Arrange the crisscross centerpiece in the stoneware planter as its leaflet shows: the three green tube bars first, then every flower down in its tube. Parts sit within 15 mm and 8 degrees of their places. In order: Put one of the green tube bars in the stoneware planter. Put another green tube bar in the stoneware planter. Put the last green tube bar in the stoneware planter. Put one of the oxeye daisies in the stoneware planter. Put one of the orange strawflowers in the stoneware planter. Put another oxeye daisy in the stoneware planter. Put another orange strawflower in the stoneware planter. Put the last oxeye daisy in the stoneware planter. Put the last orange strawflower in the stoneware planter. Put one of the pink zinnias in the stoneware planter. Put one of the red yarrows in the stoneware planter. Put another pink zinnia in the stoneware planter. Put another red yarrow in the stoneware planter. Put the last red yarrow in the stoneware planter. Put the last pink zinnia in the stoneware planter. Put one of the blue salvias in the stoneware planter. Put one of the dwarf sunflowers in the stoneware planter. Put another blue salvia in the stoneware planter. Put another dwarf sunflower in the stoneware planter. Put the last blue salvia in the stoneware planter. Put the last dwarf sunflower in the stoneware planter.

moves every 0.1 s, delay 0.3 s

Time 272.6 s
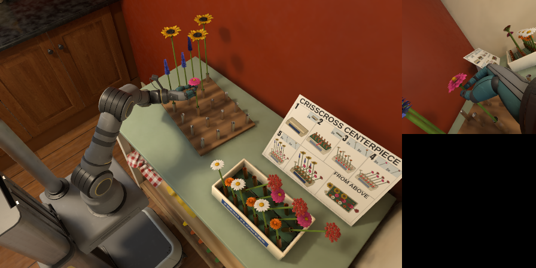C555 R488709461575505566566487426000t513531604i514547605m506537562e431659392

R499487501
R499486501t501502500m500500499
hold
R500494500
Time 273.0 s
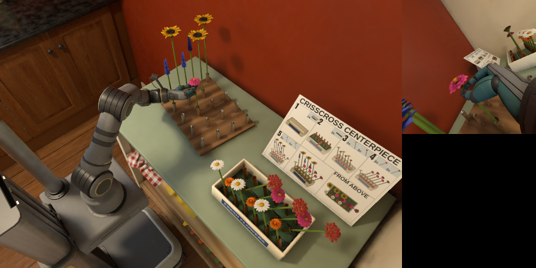C555 R488708461575506566566487426000t512531604i514547605m506537558e431658392

hold
Rt500503499
hold
hold
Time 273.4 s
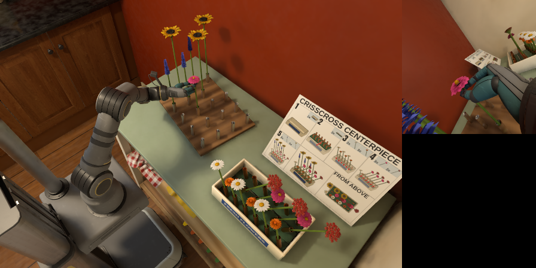C555 R487704461575506566567487426000t513531604i514546605m506537558e430657391

R501490501
R500479502
R499465503
R498460503
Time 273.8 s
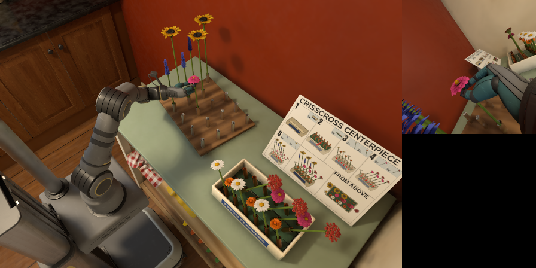C555 R487704461575505566567487426000t513531604i514546605m506537557e430657390

R498463501500501501500
R500472498501504501500
R506481487501510503500
R513487476502515504500
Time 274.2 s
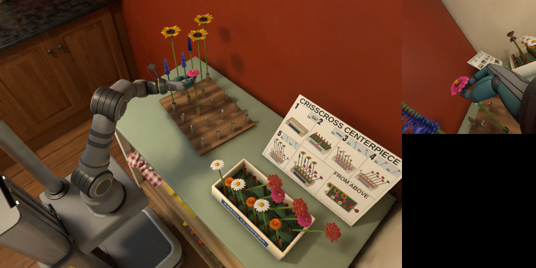C555 R487694462575505566567487426000t513531604i514546605m506537557e428654388

R520490461502520505500
R525492451503523505500
R528495443503524506500
R531496439503525506500
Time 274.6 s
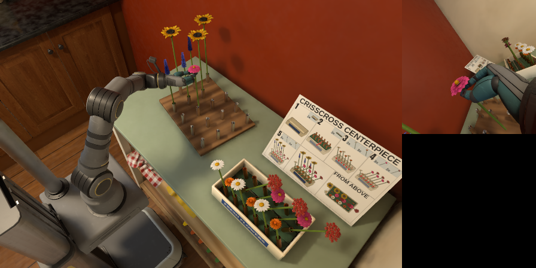C555 R489688458581507558559490420000t513531604i514546605m506537557e426651385

R532497437503524506500
R533498436503524506500
R533498436503524506500
R533499437502524507500t502503499
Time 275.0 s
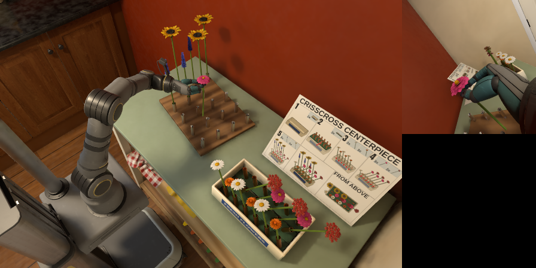C555 R497687443591510540540495409000t513531604i514546605m506537557e426649381

R533499437502524506500
R533500437502524506500
R533500436503524506500
R533500436503524506500
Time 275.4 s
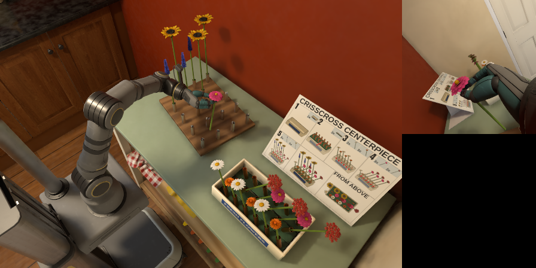C555 R508686419598517512512500401000t513531604i514546605m506537557e428648377

R533500436503524506500
R533500436502524506500
R534501436502524506500
R534501436502524506500
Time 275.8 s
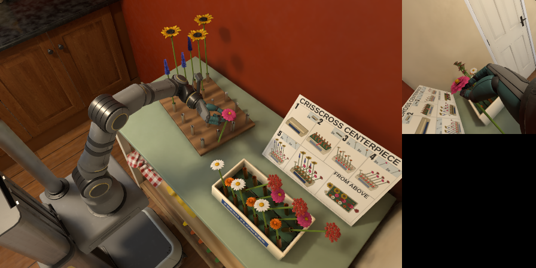C555 R519687398596523487486503401000t514531604i514546605m506537557e432648374

R533502437502525506500e533519494
R532503439502525505500
R530505443502524505500
R527506449503523505500
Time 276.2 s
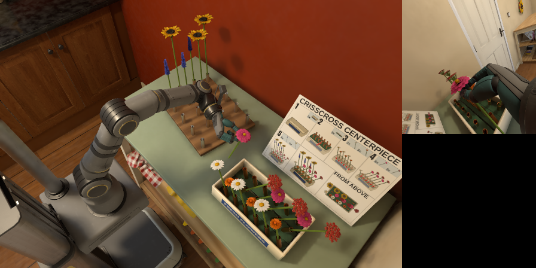C555 R529687378588530463460503408000t514531604i514546605m506537557e439651373

R521507462502519504500
R513507476502515503500
R507506488501509502500t499503499
hold
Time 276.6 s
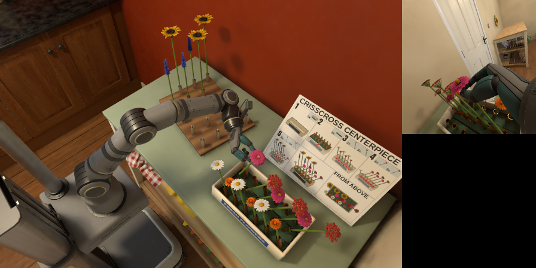C555 R538689359573536442437502422000t514531604i514546605m506537557e450660371

hold
hold
hold
hold
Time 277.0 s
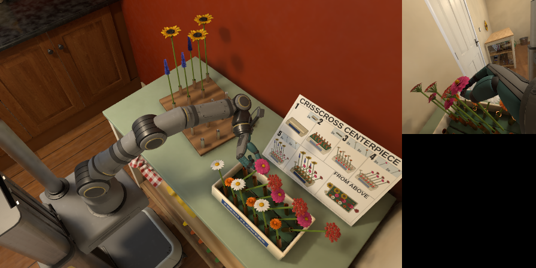C555 R540691354566539435429502429000t513531604i514546605m506537557e457667372

hold
R499500501
hold
hold
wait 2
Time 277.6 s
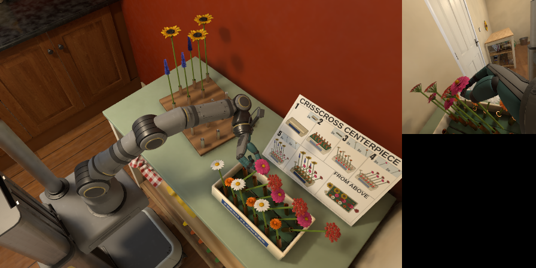C555 R540691354566539435429502429000t513531604i514546605m506537557e457668372

R495501506498502498500
R489503512497504496500t501503499
R486506516496505495500
R486510516496504495500
R489514512497503497500
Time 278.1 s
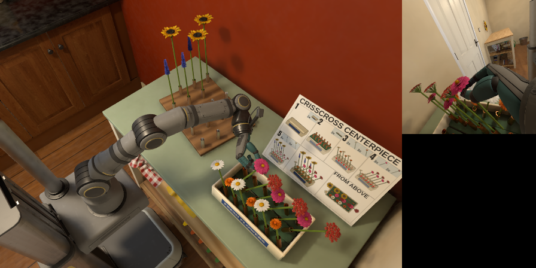C555 R540691355566538435429502430000t513531604i514546605m506537557e457667372

R493517508
R495517505
R497517503
R497518503
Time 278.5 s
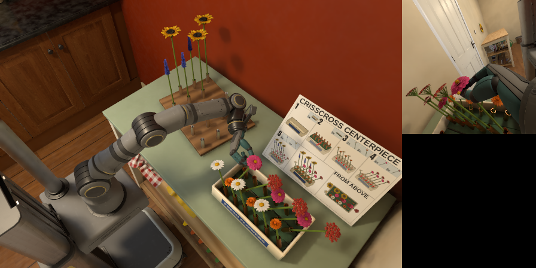C555 R535694360564532430426503433000t513531604i514546605m506537557e456668374

R498519502501500500500
R499520501502500502500
R500521499504500503500
R501521498505500504500
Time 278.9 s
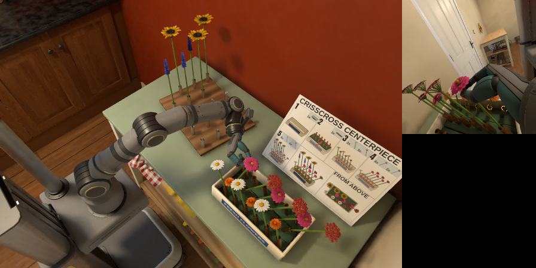C555 R534700361564531430426503433000t513531604i514546605m506537557e457669375

R500520499
R500515500503500502500
hold
R500503500501500501500
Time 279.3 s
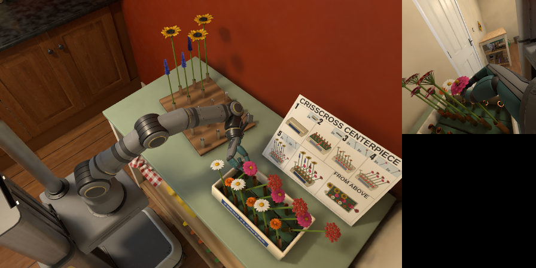C555 R534706361563535431425503433000t513531604i514546605m506537557e458671375

hold
hold
hold
Rt500501500i500498500
Rt500499500i500499500
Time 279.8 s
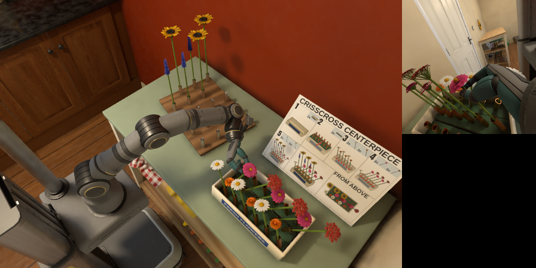C555 R534709361562538432425503433000t514531604i514546605m506537557e458671375

Ri500501500
Rt500498500i500502500
Rt500498500i500503500
Rt500497500i500503500
Rt499497500i499505500m500500502
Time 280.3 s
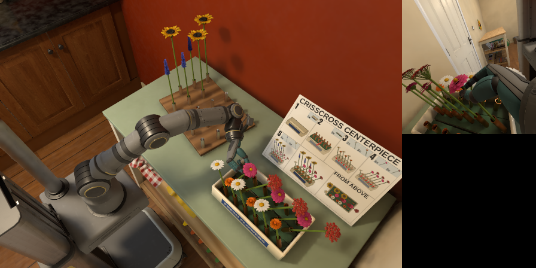C555 R534709361562538432425503433000t514530604i514546606m506537557e458671375

Rm500499503
Ri499503500
Rm500500502
R498499502t499499501m500500502
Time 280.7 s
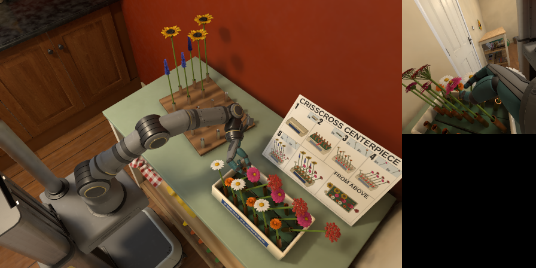C555 R534709361562538432425503433003t514527604i514549605m506537558e458671375

R495497506
R490495511
R485493516
R483492518
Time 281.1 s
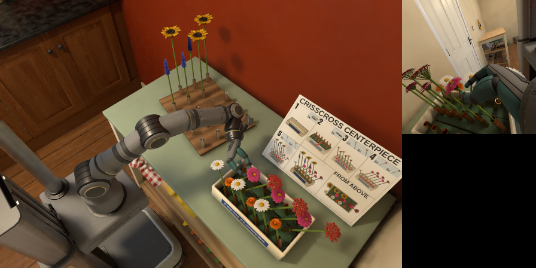C555 R534709361562538432425503433006t513526604i513553605m506536561e458671375

R484492518
R487494514
hold
R496498504
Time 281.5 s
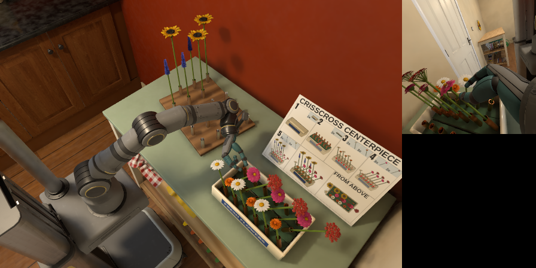C555 R529707366563538432426503433007t513525605i513553605m506536562e456669376

R499499501
hold
hold
B500501500
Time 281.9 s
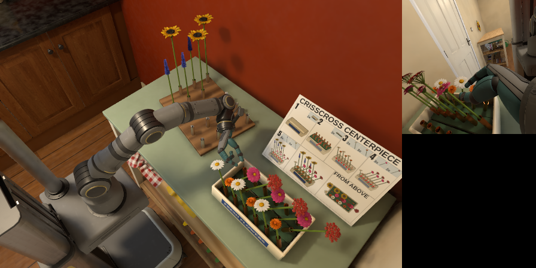C555 R527706369562538432425503433007t513525605i513553605m506536562e455668377

B500509500
B501523500
B502539501
B502552501
R499499502 B502559501
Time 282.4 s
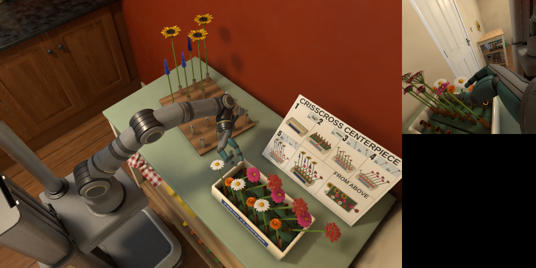C555 R526706370562538432425503433007t513525605i513553605m506536562e454668378

B502559500
B502554501
B502543501
B501529500
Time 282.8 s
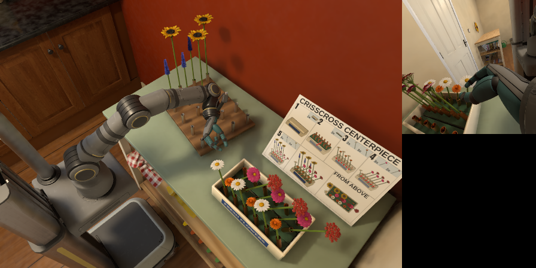C555 R512706386563538432426503433007t513525605i513553605m506536562e442668392

hold
hold
hold
hold
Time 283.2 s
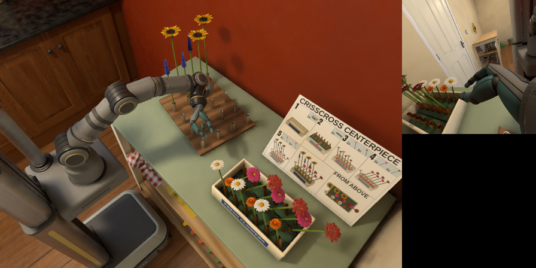C555 R502706399563538432426503433007t513525605i513553605m506536562e431668406

hold
hold
hold
R497499502499497499500t500497500i500503500
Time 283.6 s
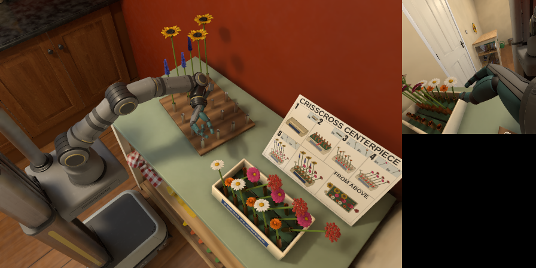C555 R502706398563538432426503433007t513525605i513553605m506536562e430668406

R492498505499492499500
R484497508498486498500
R476496510497481497500
R469496511496478496500
R465497512496477496500
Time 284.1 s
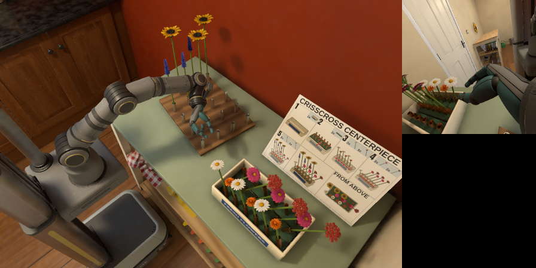C555 R502706399565537433427503431010t513523605i513555605m506536562e429666406

R463497513496476496500
R462498514496476496500
R461498518496476496500
R460498524496476496500
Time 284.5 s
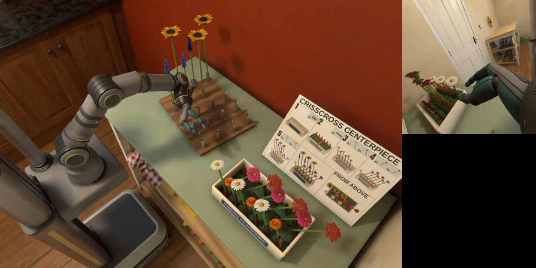C555 R494705403579532448445503417011t513522605i513556605m506536562e419655403

R460498532496476496500
R459498539496476495500
R459499547496476495500
R459499552496476495500
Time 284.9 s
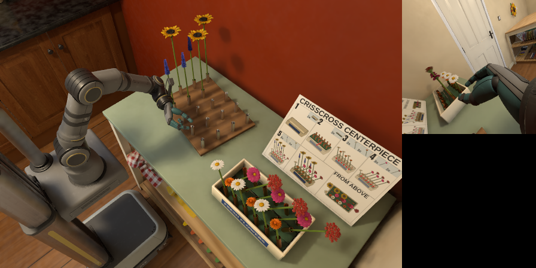C555 R483704408591527467466501406011t513522605i513556605m506536562e407647400

R461500557496477496500
R462499560496478496500
R464500562496479496500
R466499562496480496500
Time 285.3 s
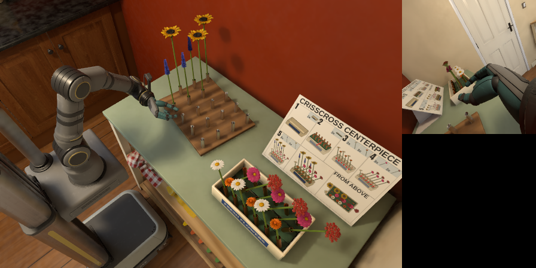C555 R469703423598520495495497400011t513522605i513556605m506536562e400644400

R468499561496480496500
R472499559496481496500
R480499550497485497500
R488500538498489498500
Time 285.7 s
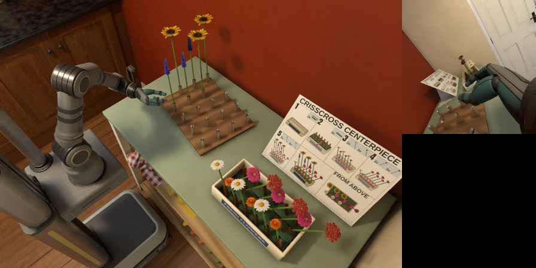C555 R457703443597516517518492402011t513522605i513556605m506536562e398646405

R496500523499493499500
hold
R501500503
hold
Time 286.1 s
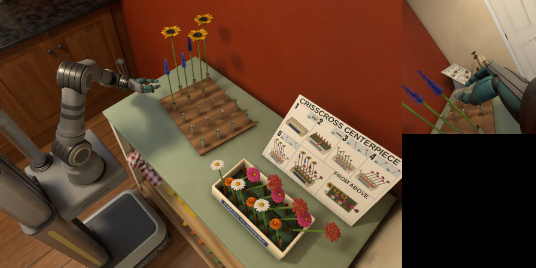C555 R449702459594513532534488407011t513522605i513556605m506536562e398649412

hold
hold
hold
hold
R502500499
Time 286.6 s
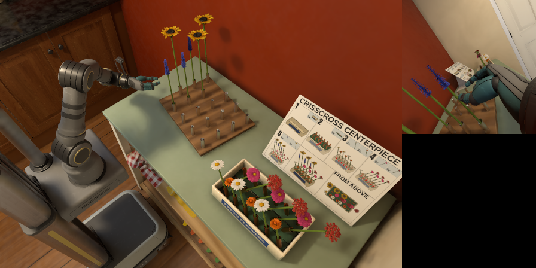C555 R448703464592513536538487408011t513522605i513556605m506536562e398650413

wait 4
R508499502
R515499505
R522499508
R524499509
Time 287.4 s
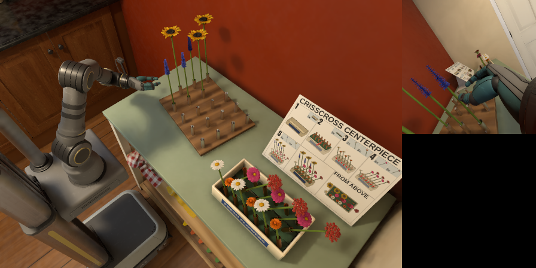C555 R449703463592513536538487408011t513522605i513556605m506536562e398650413

R524499509
R521499508
R515499505
hold
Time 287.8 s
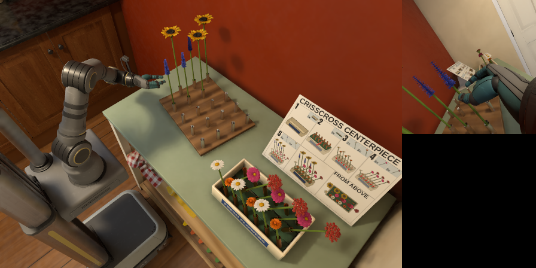C555 R454702466592513536538487408011t513522605i513556605m506536562e400651414

hold
Rt500505500i500497500
R501500500t500507500i500495500
Rt500507500i500495500
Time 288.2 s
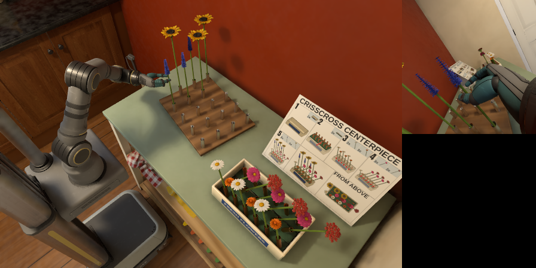C555 R459702468592513536538487408011t513522605i513556605m506536562e402652415

Rt500507500i500494500
Rt500502499i500498499
Rt500505498i501494498m500500499
R501499500t500503500i500497500m499500500
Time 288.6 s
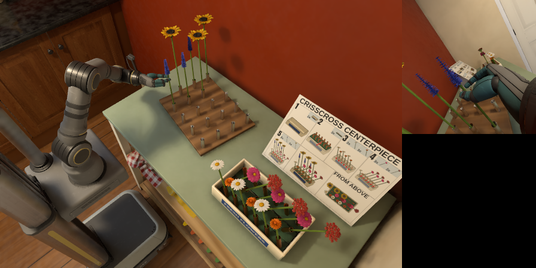C555 R459702468592513536538487408003t513529605i513551606m506536562e402652415

R500495500t500501500i500500501
R500491500t500502499i500499499
R500487501i500498498m500500498
R500487501t501505499i501495499
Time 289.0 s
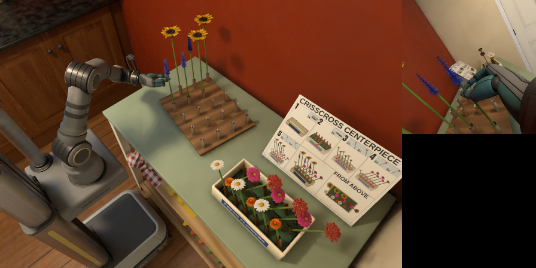C555 R459702468592513536538487408000t513532605i513548606m505536562e402652415

R500490501m501500497
hold
Rm500500498
Rt500504499
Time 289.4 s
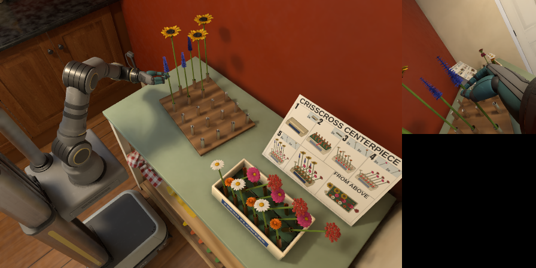C555 R459699468592513536538487408000t513532604i514548605m505536560e401651413

R501499499
hold
R501501499
R501505499
R501509499
R502512498
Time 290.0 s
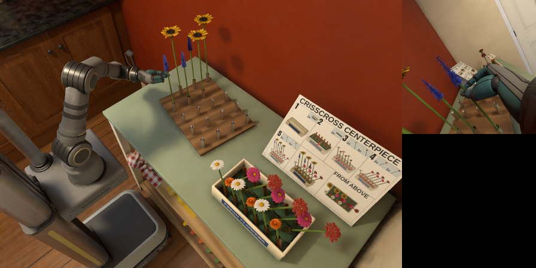C555 R459698468592513536538487408000t513532605i514547606m505536558e401650413

R502511498t500502499i500498499
Rt500501500i500499500e506503502
Rt500499500i500501500
Rt500498500i500502500
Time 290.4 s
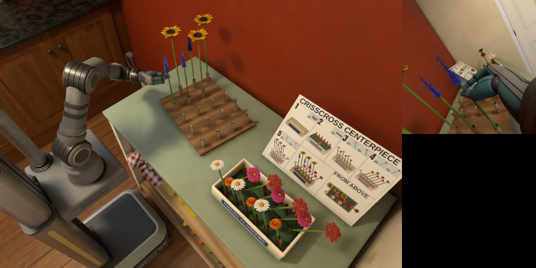C555 R459700468592513536538487408000t513532605i514547606m505536558e401651414

Rt500497500i500503500
Rt500497500i500503500
Rt500492500i499507500m500500502
hold
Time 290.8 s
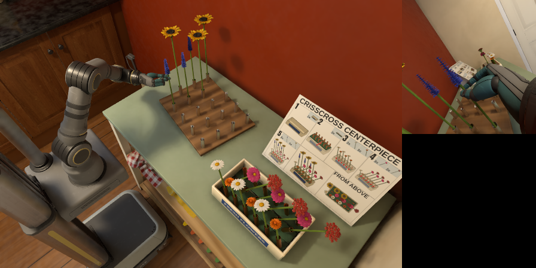C555 R459702468592513536538487408000t513531605i514549606m505536558e403652414

hold
Rm500500502
hold
Rm500500502
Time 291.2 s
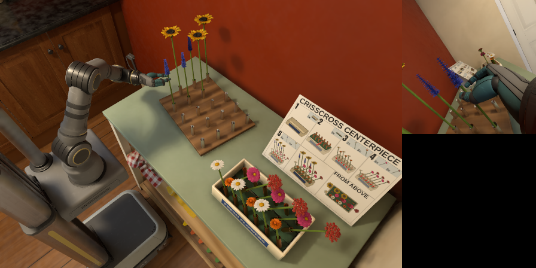C555 R459702468592513536538487408008t512524605i513554606m505536559e403652414

R497500498
R491501496
R485501493
R480501491
R478501490
